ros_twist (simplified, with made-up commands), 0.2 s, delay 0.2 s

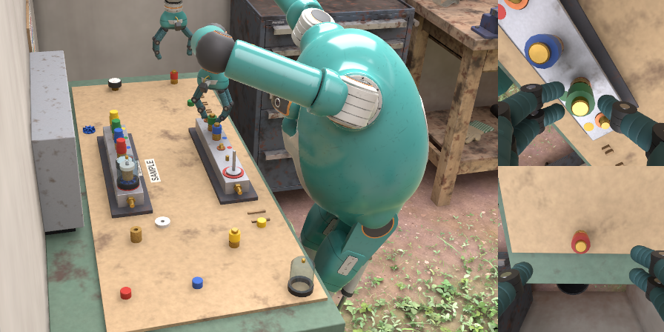R 452 -549 120, 0 0 -100, 97 25 0, 90, tips 0 -54 146, 12 53 147, -12 53 147. L 345 -116 105, 0 0 -100, 90 -44 0, 30, tips 0 24 145, 12 -23 146, -12 -23 146. Base. Camera 444 1580 973, -11 -85 -52, -99 10 5

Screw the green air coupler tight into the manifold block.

right_twist: {linear: {x: 0.000, y: 0.000, z: 0.000}, angular: {x: 0.00, y: 0.00, z: 0.00}}
right_gripper: {position: 0.090}
right_thumb: {thumb_x: 0.000, thumb_y: 0.000, thumb_z: 0.000}
right_index: {index_x: 0.000, index_y: 0.000, index_z: 0.000}
right_middle: {middle_x: 0.000, middle_y: 0.000, middle_z: 0.000}
left_twist: {linear: {x: 0.001, y: 0.003, z: -0.002}, angular: {x: -0.01, y: 0.00, z: 2.20}}
left_gripper: {position: 0.029}
left_thumb: {thumb_x: 0.000, thumb_y: 0.000, thumb_z: 0.000}
left_index: {index_x: 0.000, index_y: 0.000, index_z: 0.000}
left_middle: {middle_x: 0.000, middle_y: 0.000, middle_z: 0.000}
cmd_vel: {linear: {x: 0.000, y: 0.000}, angular: {z: 0.00}}
